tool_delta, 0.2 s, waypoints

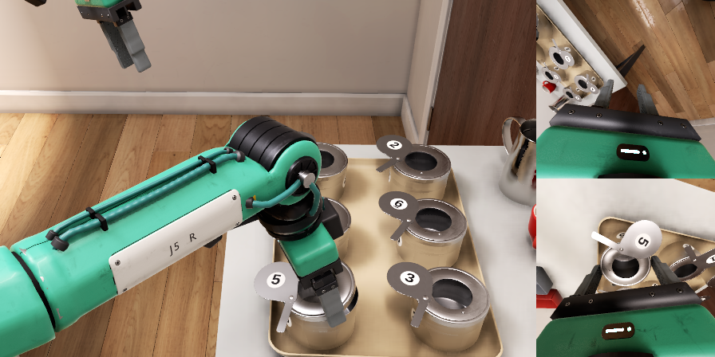R 56 584 525, 25 96 10, -36 0 93, 91. L -199 466 856, 31 94 -13, -60 30 74, 44. Camera 663, 0 63 78, 100 0 0

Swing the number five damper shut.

R494501501500500500488 L500500500
